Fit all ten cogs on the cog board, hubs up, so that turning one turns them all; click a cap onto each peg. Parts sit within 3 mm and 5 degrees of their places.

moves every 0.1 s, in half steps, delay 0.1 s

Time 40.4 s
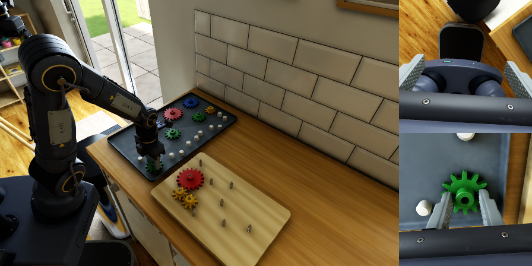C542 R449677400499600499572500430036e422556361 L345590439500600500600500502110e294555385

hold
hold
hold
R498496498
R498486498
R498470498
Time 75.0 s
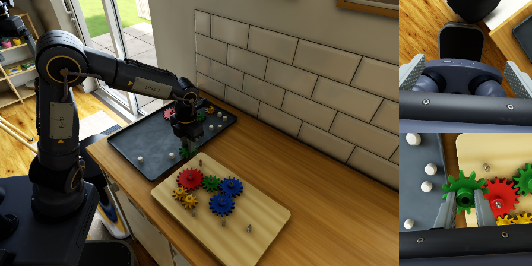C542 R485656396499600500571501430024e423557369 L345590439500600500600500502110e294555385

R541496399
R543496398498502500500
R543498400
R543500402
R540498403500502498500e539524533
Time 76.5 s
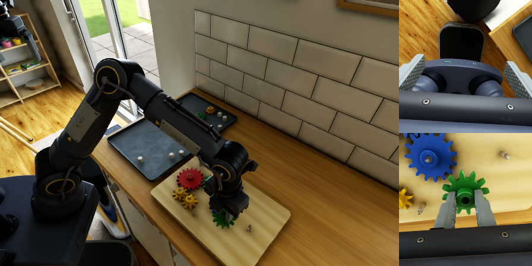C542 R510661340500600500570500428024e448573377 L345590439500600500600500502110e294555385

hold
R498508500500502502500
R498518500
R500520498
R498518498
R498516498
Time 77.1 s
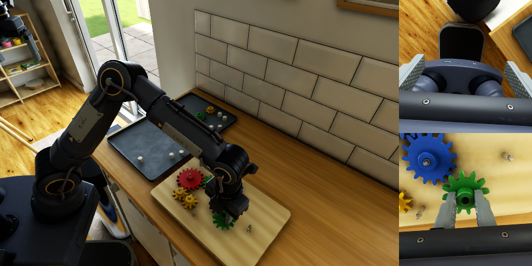C542 R511665340499600500569500428024e450575377 L345590439500600500600500501110e294555385

R498516500
R498510500
hold
hold
hold
R498508498
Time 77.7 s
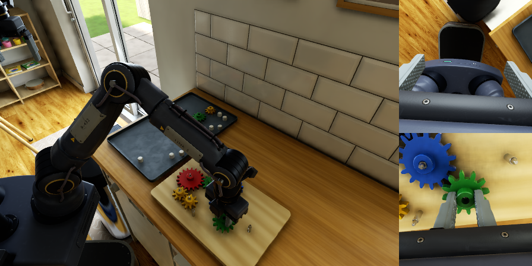C542 R511668340499600500569500428024e451576377 L345590439500600500600500502110e294555385

R498516498
R498522498
R496520497
R496512497
hold
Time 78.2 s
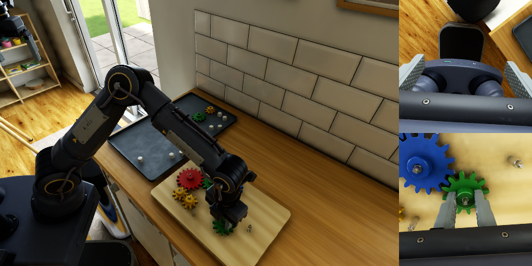C542 R511673340499600500569500428024e452578378 L345590439500600500600500502110e294555385

hold
R498500500500500500515
R498500500500500500512
hold
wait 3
R498488498
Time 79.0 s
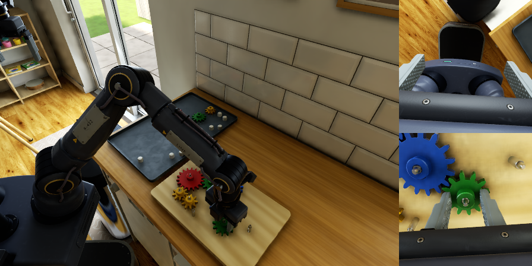C542 R511673340499600500569500428039e453578378 L345590439500600500600500502110e294555385

R498474498
R496460512500500500507
R492450533
R490454563e460470520
R487472591e457472525
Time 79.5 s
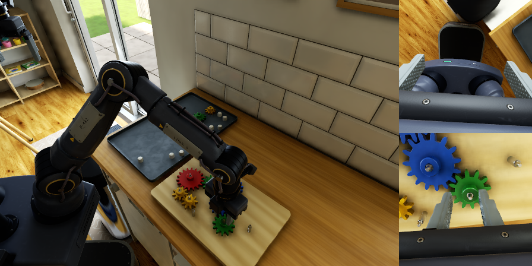C542 R510664345500600500569500428036e446572379 L345590439500600500600500502110e294555385

R482488610e457474527
R480494610e460478524
R477498614e464482522
R475498613500498500500e466486523
R471498611e470490523
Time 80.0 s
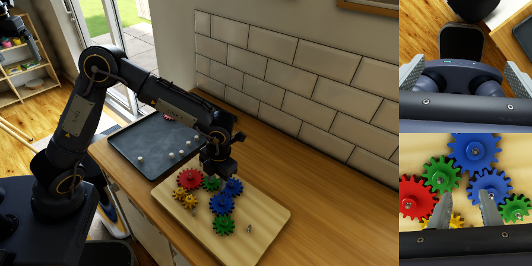C542 R505662374499600499569500428036e436567385 L345590439500600500600500502110e294555385

R470498609e472494524
R468500610e473496528
R466500608e477498531
R464498610502498498500e476500533
R462498607e476504535
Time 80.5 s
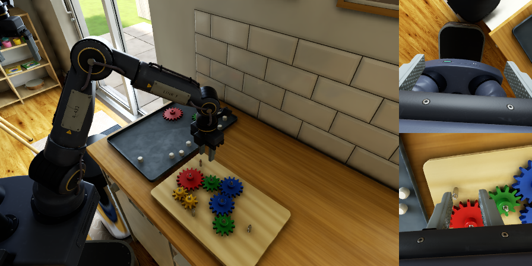C542 R497662403500600499570500428036e429566393 L345590439500600500600500501110e294555385

R458498609e475508538
R458498607
R456498606
R455498602502498500500
R448498603
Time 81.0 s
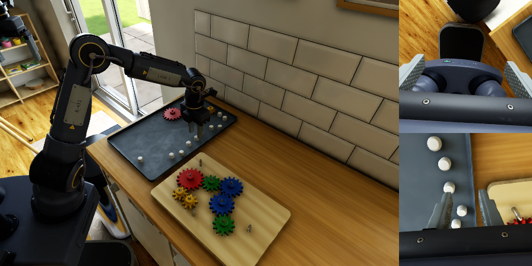C542 R488662429500600500570499429036e423568401 L345590439500600500600500502110e294555385

R446498603
R447498601
R444498602e471528552
R445500600500498500500e471532552
R441504600e473536550
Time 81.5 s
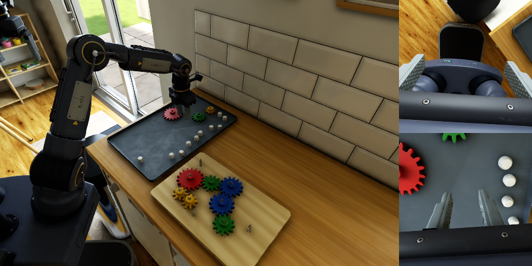C542 R472662459500600500571500430036e415574415 L345590439500600500600500501110e294555385

R445512586e478536545
R449522575
R463528555
R479530529
R492524511
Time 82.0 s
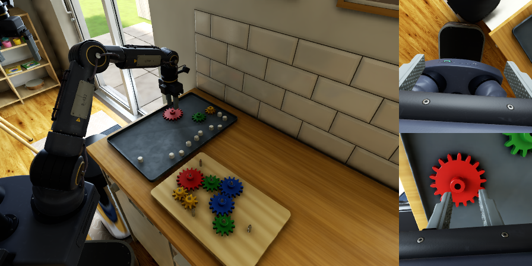C542 R460668479500600499572500430036e410583425 L345590439500600500600500502110e294555385

hold
hold
hold
hold
R496512497
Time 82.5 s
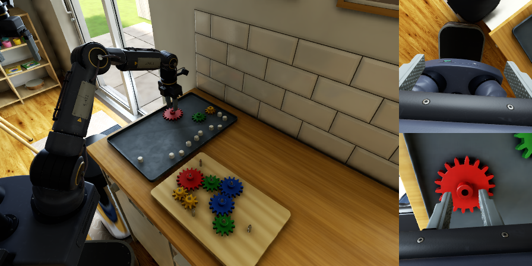C542 R460670480500600500572500430036e411584425 L345590439500600500600500502110e294555385

R494526497
R494530497
R496524497
R498514498
hold
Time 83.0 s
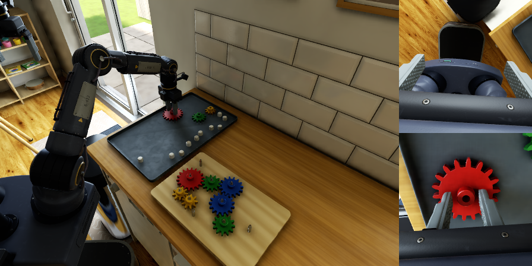C542 R459677480500600500572500430036e411586427 L345590439500600500600500502110e294555385

hold
R498498498500500500464
hold
hold
hold
hold
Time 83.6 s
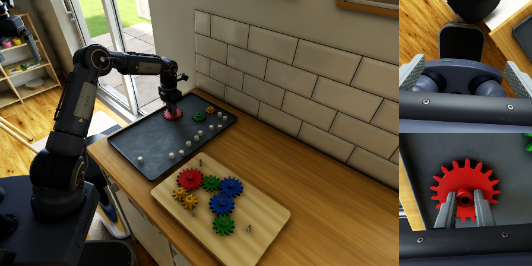C542 R459677480500600500572500430022e411586427 L345590439500600500600500502110e294555385

hold
R498496498
R498484498
R498468498
R501452494
R504442490
R505448485
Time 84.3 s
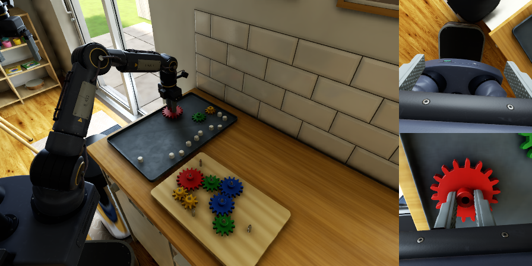C542 R460670479500600500572500430022e411582424 L345590439500600500600500502110e294555385

R505464483
R502482486
hold
hold
R498498498
R499494496
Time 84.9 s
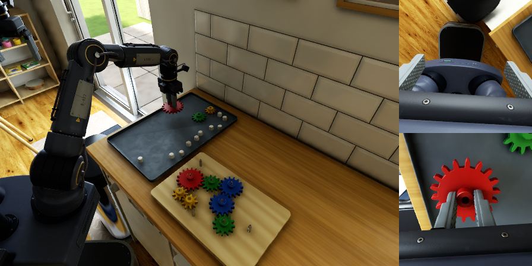C542 R461664476500600500572500430022e411579422 L345590439500600500600500502110e294555385

R504480487
R511466473e497484483
R523464447e501472470
R533472422e509464459
R543480402e516462450
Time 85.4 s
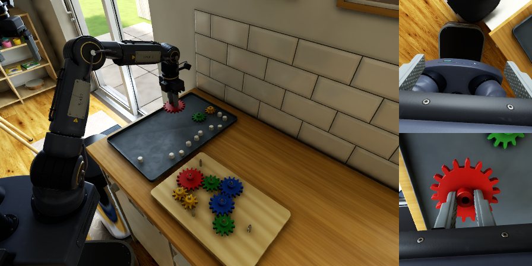C542 R465658469500600500572500430022e411576418 L345590440500600500600500501110e294555385

R545488398
R548494394
R548496394
R546498394
R548496394500502500500
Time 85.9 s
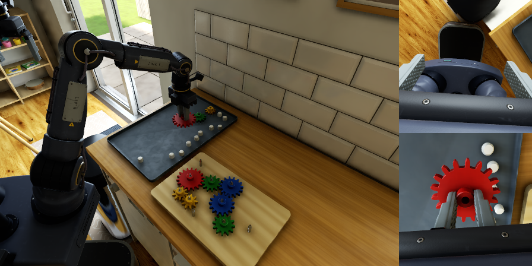C542 R478657442500600500572500430022e417567404 L345590439500600500600500502110e294555385

R548496396
R548498394e522490465
R546498394e521494469
R548496392e525498470
R548498394e527502474
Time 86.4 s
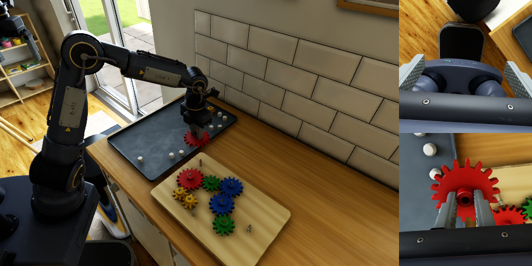C542 R491656414499600500571501430022e424563393 L345590439500600500600500502110e294555385

R548498394e528504478
R546498396e531508485
R546496394e535514487
R548498394500502498500
R548498392
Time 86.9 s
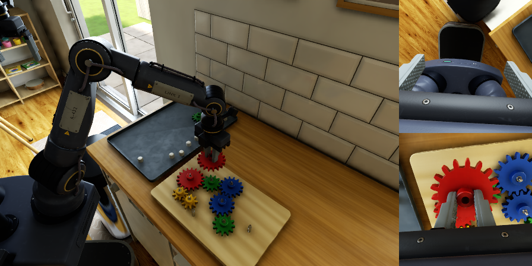C542 R505656384500600500571501429022e434566386 L345590439500600500600500502110e294555385

R548498394
R548498392
R548498392
R546498394500502500500
R546498396
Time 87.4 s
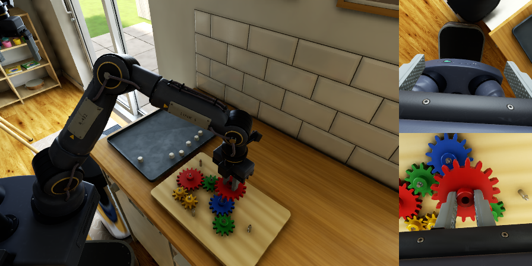C542 R519657357500600501570501429022e448575382 L345590439500600500600500502110e294555385

R546500396
R540506407
R531512424
R520518455e531536483
R507522483e516522499
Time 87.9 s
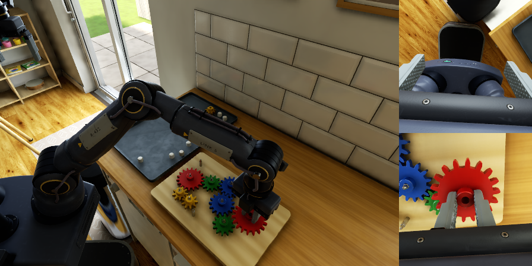C542 R529659335500600501570501428022e461587372 L345590439500600500600500501110e294555385

R501516496
hold
hold
R496498499
hold
hold
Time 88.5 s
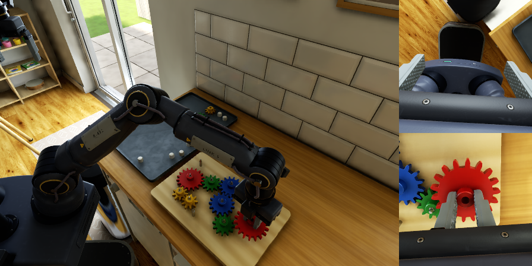C542 R529662335500600500570501428022e462588373 L345590439500600500600500502110e294555385

R498506500498500500500
R498514500
R498518500
R498518500
R498518498
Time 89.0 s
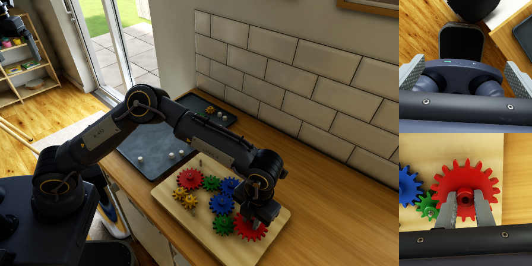C542 R529664335500600500570500429022e462589373 L345590439500600500600500502110e294555385

R496516497
R496510497
hold
hold
hold
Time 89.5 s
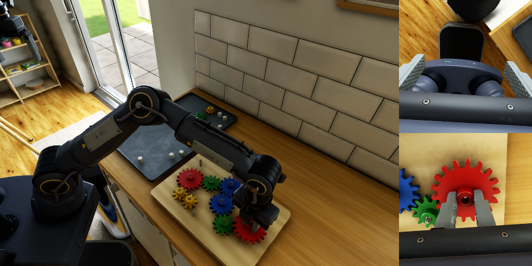C542 R529668335500600500570500428022e463590374 L345590439500600500600500502110e294555385

R498506500
R498516498500502500500
R498520498
R498520500
R496512499
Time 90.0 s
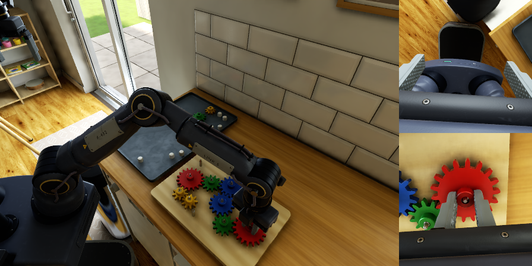C542 R529672335500600500569500428022e464592374 L345590439500600500600500502110e294555385

hold
hold
R498500498500500500514
hold
hold
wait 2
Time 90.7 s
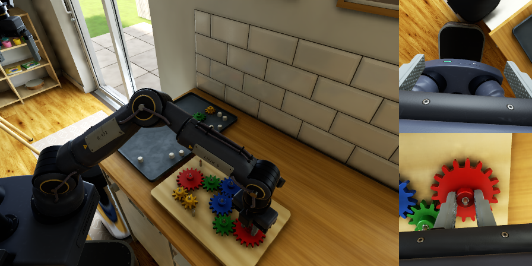C542 R529673335500600499569500428036e464592374 L345590439500600500600500502110e294555385

R498498500
R498496500
R498482500
R496468501
R487454518
R477452539
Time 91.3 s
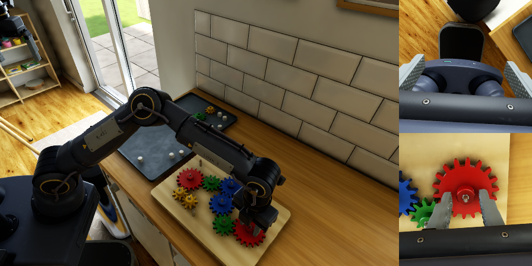C542 R529670336500600499569500428036e463590374 L345590439500600500600500502110e294555385

R465462567
R455478586
R451490597500498500500e444454545
R451496597e447462540
R453500600e448466532
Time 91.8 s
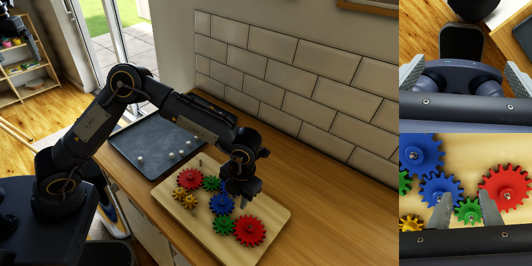C542 R518662357500600499570499428036e448576385 L345590439500600500600500502110e294555385

R455498600e451470526
R459498601
R461498601
R463498603502498500500
R463498603
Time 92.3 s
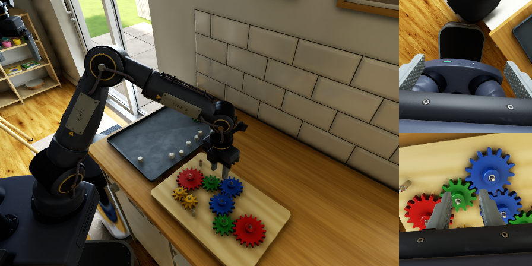C542 R508662381500600499570499428036e438570389 L345590439500600500600500502110e294555385

R467498604
R468500604e477504539
R470500607e478510545
R472498607500498500500e481514543
R474498605e485518542
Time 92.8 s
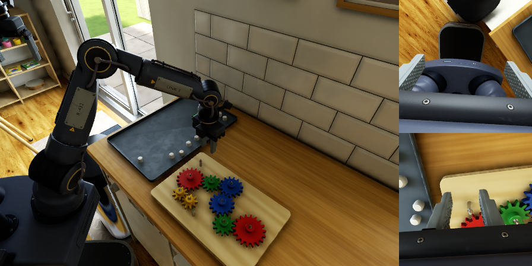C542 R500662409500600500570500429036e430569398 L345590439500600500600500501110e294555385

R476498606e487522544
R478498606e490528547
R480498608e492534549
R482498609502498500500e496538550
R486500607
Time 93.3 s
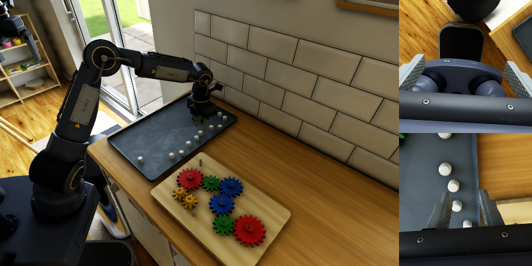C542 R494662438500600499571499430036e427575410 L345590439500600500600500502110e294555385

R488502608
R491508606
R491518592
R494528572
R496530546
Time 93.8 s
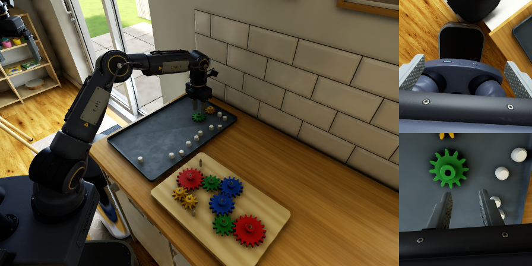C542 R491664466500600499571499430036e429589422 L345590440500600500600500502110e294555385

R499526520
R499514506
hold
R498498498
hold
R498500498
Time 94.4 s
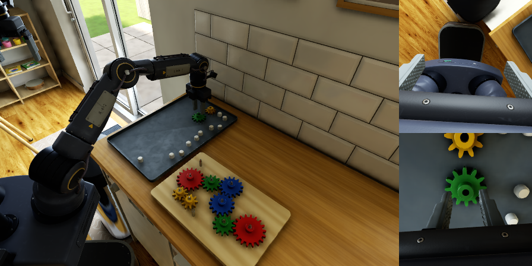C542 R491670473500600500572500430036e430596426 L345590439500600500600500502110e294555385

R496510497
R497524495
R497528495
R499522496
R498512498
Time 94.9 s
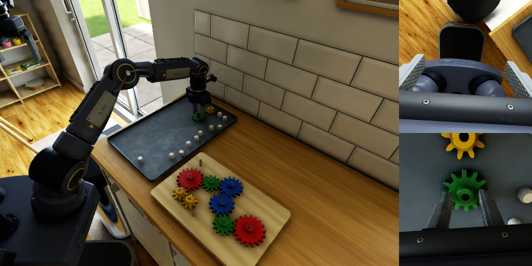C542 R491675473500600500572500430036e430597426 L345590439500600500600500502110e294555385

R498504500
hold
hold
R498498498500500500463
hold
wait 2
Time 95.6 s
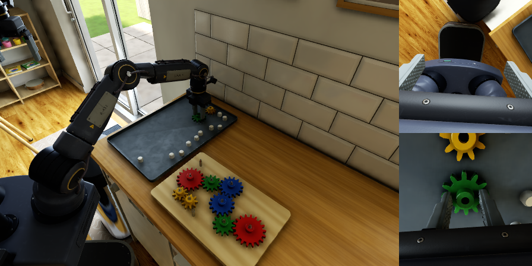C542 R491677473500600500572500430036e431598427 L345590439500600500600500502110e294555385

hold
hold
R496494497
R496484497
R498470498
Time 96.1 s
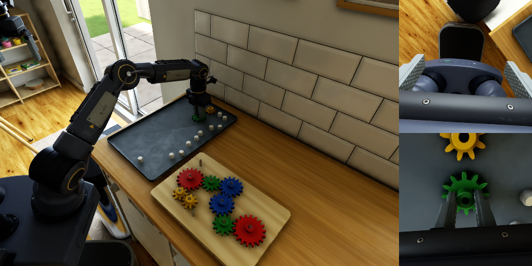C542 R491676473500600500572500430023e430598426 L345590439500600500600500502110e294555385

R499452494e495486495
R498442488e493480493
R499448482
R499464480
R498480486
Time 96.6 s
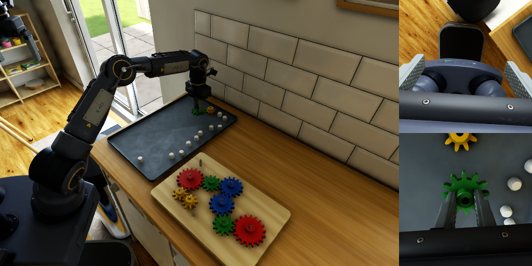C542 R491664470500600500571500430023e429592424 L345590439500600500600500502110e294555385

hold
hold
hold
R498482488
R498468473
R500464449
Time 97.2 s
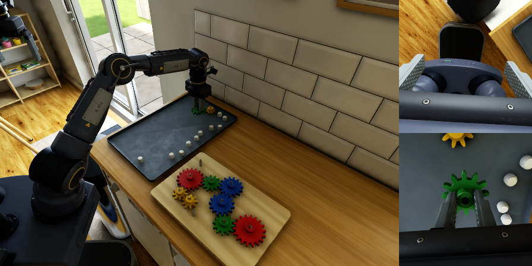C542 R491662468500600500572500430023e428589422 L345590440500600500600500502110e294555385

R500472427
R501480411500502500500
R500486401
R501492399500502500500e489454456
R501494395e489458456
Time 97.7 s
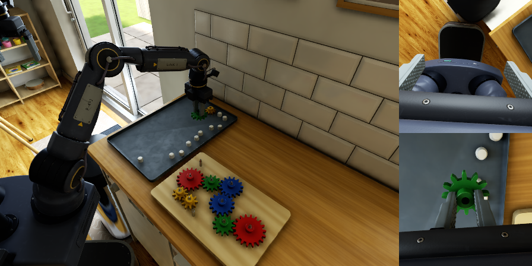C542 R492657450500600500571500429023e426577413 L345590439500600500600500501110e294555385

R501496399498502500500
R501496397
R501498399500502500500
R501498397500504500500
R501498397
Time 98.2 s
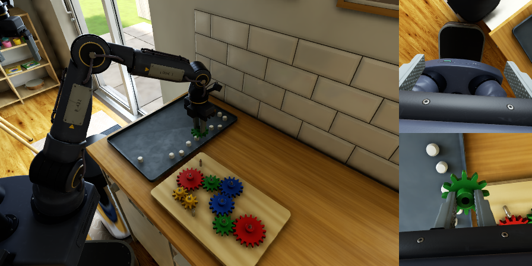C542 R493657420500600500570500428023e424565396 L345590439500600500600500502110e294555385

R500500401
R500504413500502500500
R501512431
R499518457e506504499
R499522484
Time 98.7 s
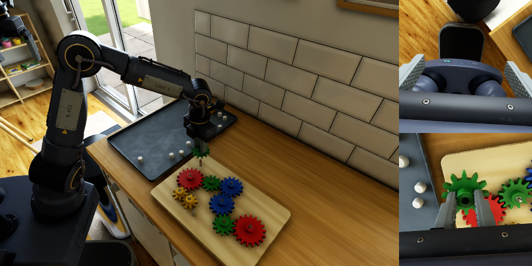C542 R493659398500600500568500427023e426562387 L345590439500600500600500502110e294555385

R499514496
R498504498
hold
hold
hold
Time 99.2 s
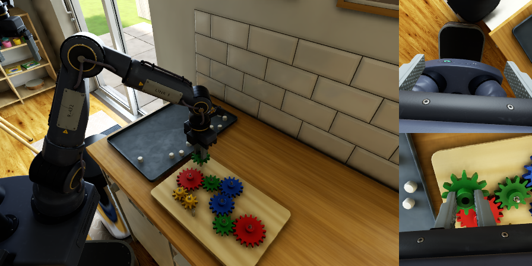C542 R493661398500600500568500427023e426563389 L345590439500600500600500502110e294555385

hold
hold
R498498500
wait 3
R496506497500502500500
R496514497500504500500
R496518497500504500500
R498518498
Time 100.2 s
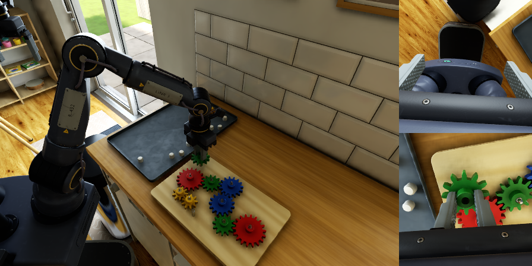C542 R493664398500600500567500426023e427564390 L345590439500600500600500502110e294555385

R498518498
R498516498
R498510498
R498502498
hold
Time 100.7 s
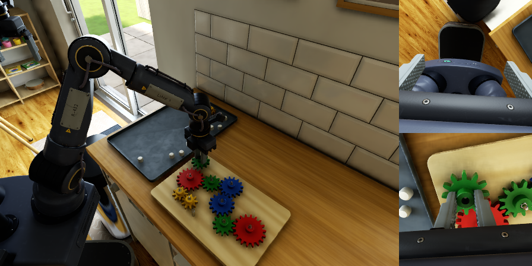C542 R493668398500600500567500425023e428565392 L345590439500600500600500502110e294555385

hold
R498506498
R498516498
R498522500
R498520500
R496512497
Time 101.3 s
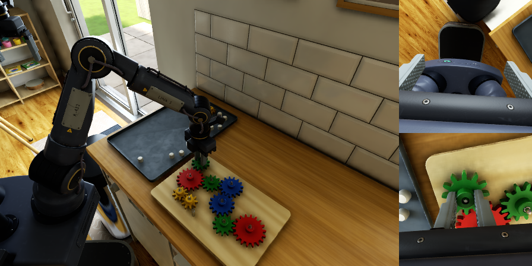C542 R493671398500600500567500425023e430567393 L345590439500600500600500502110e294555385

R496502497
hold
hold
R498498498500500500514
R498498498500500500513
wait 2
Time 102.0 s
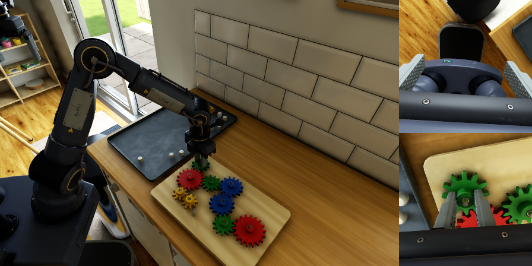C542 R493673398500600500567500425028e430567394 L345590439500600500600500502110e294555385

hold
hold
R498490498
R498476498
R500460510
R503450533500500498500
